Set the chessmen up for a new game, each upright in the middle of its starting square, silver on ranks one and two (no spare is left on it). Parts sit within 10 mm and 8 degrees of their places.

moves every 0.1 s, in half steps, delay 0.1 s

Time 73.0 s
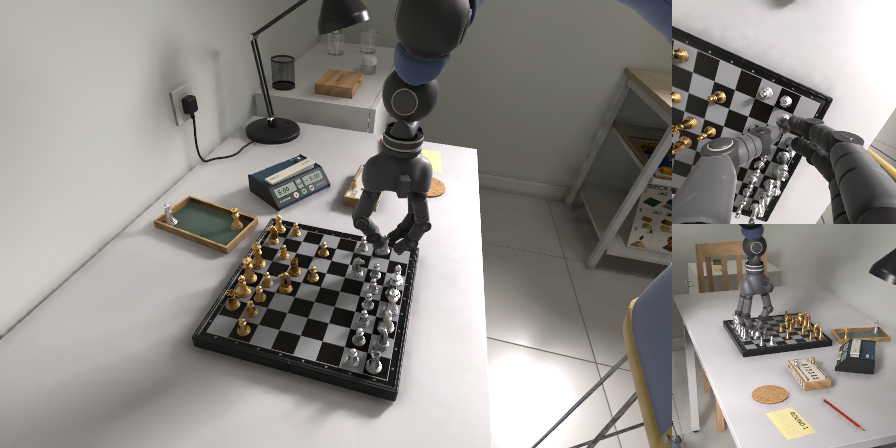C538 R528611383499600500600501509010t500485677i515514679m485521678e579481466

R538504516502490499500
R525504509
R510504503
R503504498
hold
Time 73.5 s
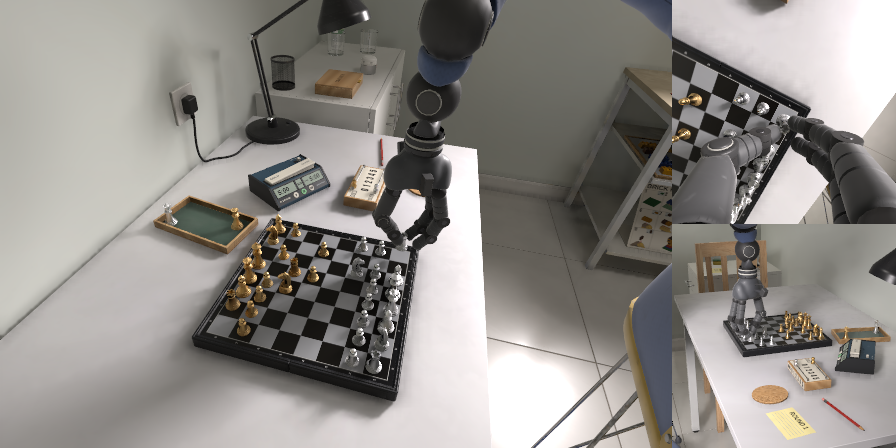C538 R536613387500600500599500515009t500485677i515514679m485521678e586482470

hold
hold
R502506499
R500514500
R500518500
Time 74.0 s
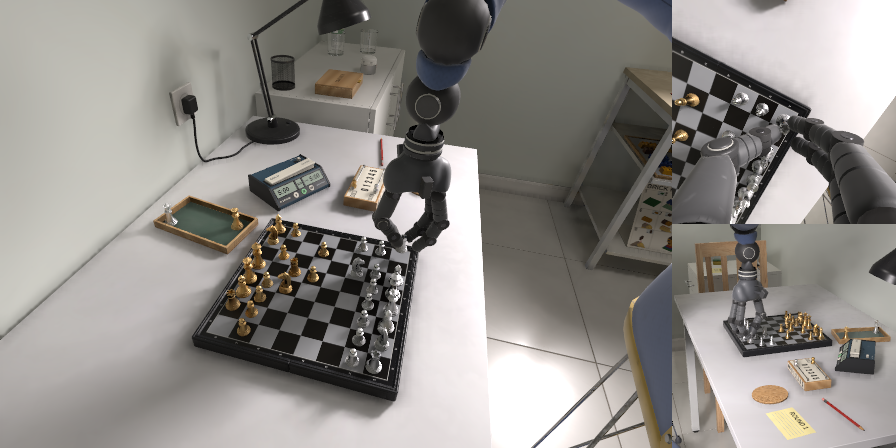C538 R536615387500600500599500515009t500485677i515514679m485521678e586483470

R500518497
R502514496
R500506497
hold
hold
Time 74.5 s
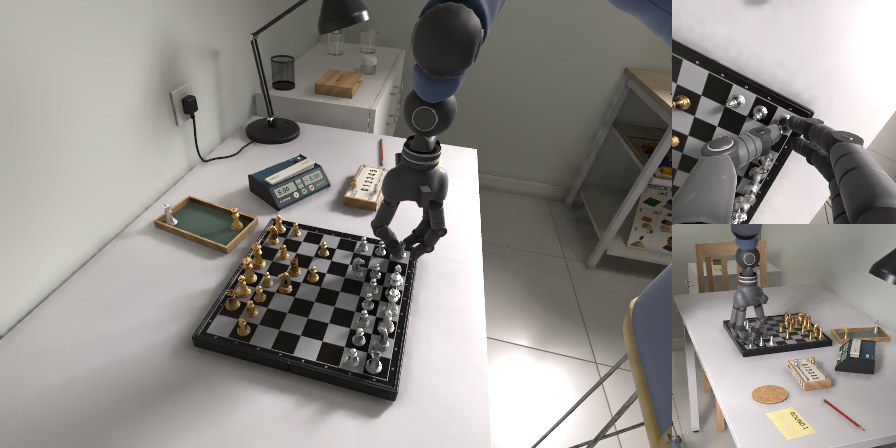C538 R536619387500600500599500515009t500485677i515514679m485521678e584486471

Rt500498500i500502500
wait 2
Rt500498500i500502500
hold
R502498496500498500500t500498500i500502500
Rt500498500i500502500
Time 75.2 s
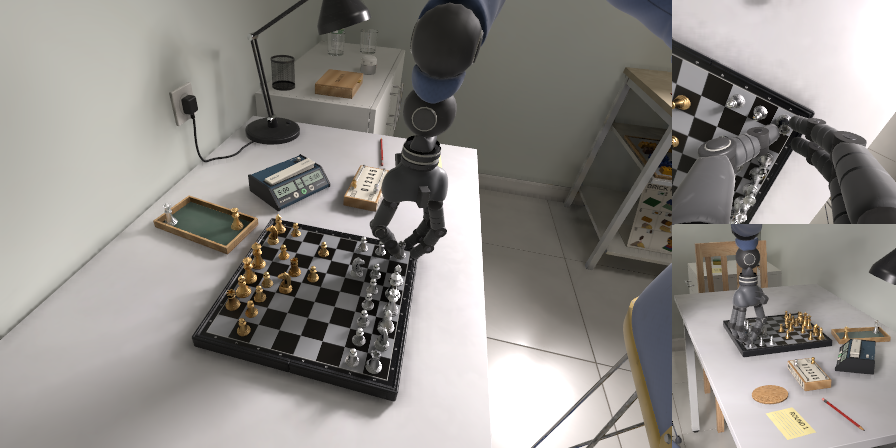C538 R536619387500600500599500515014t500482677i515517679m485521678e584486471

hold
Rt500498500i500502500
Rt500498500
Ri500502500
hold
R502494499i500501499
R502480499e515490503
R498464497e520480503
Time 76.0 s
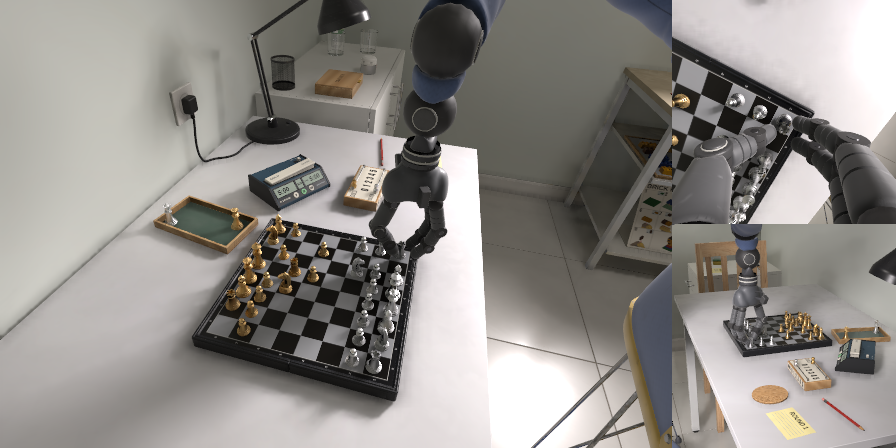C538 R536619387500600500599500516019t500479677i515520679m485521678e584486471

R485448497e519472498
R466444498e510472493
R440458498e488476484
R419480497e464488480
R408492498e453498478
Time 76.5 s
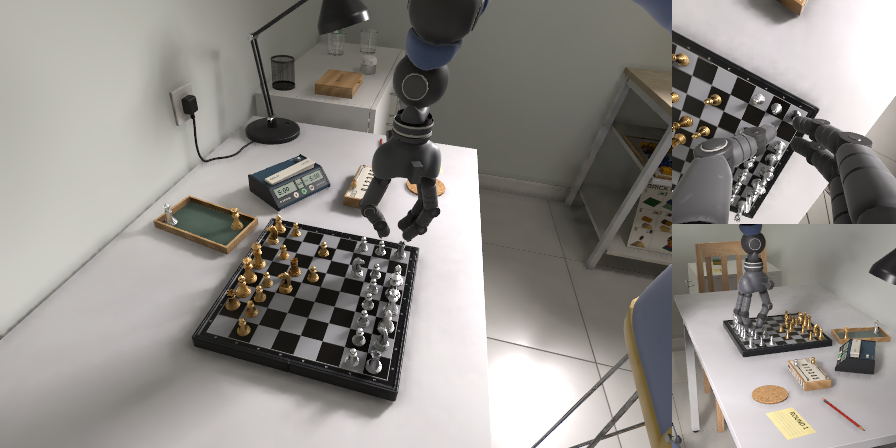C538 R528607387500600500599500516019t500479677i515520678m485521678e584478468

R406496499e452500477
R410498498e452504477
R418498498e456506479
R438498498e468504484
R463498498e483502491
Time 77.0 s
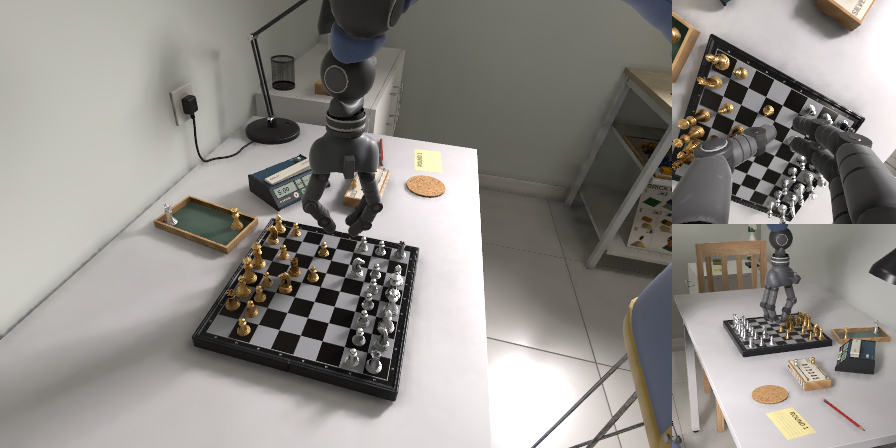C538 R504607387501600500599499516019t500478677i515520678m485521678e570478460

R486498498
R498500497
hold
hold
hold
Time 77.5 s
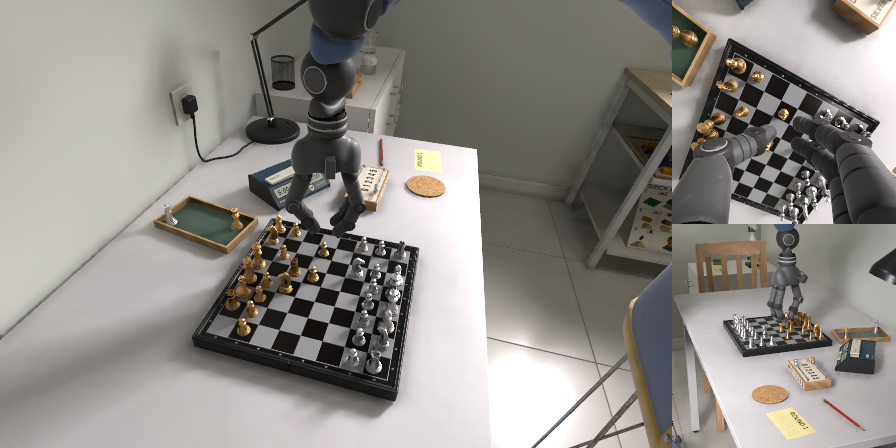C538 R498607387500600500599500516019t500478677i515520678m485521678e567478458

R500510497t500502500i500498500m500498500
R500524497
R500540497
R500546497
R502542499e489528506
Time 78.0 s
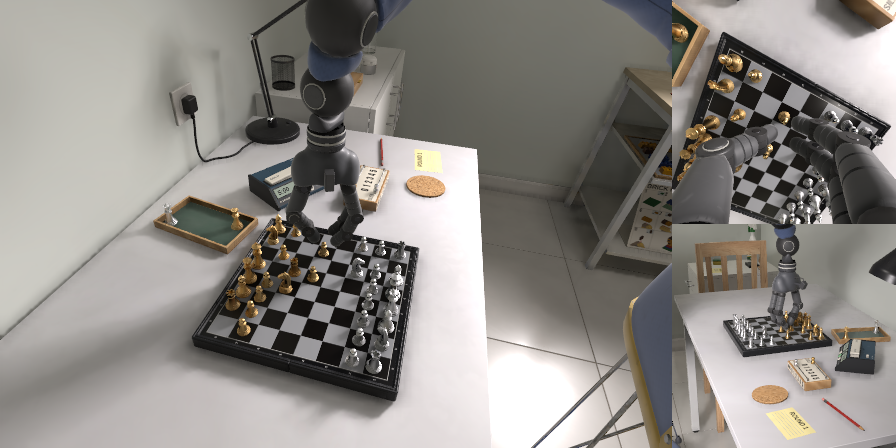C538 R498614387500600500599500516016t500480677i515519678m485519678e565481458

R503532498e492524506
R502520496e496514505
R500510497
hold
hold
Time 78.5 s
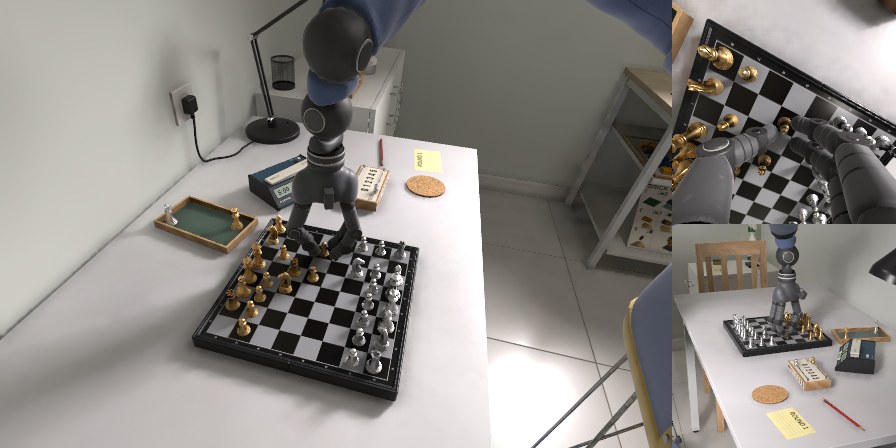C538 R498621387500600500599500516016t500480677i515519678m485519678e562485458

hold
Rt500503500i500498500
hold
Rt500503500
Rt500503500i500498501
hold
Ri500497500
Ri500496499
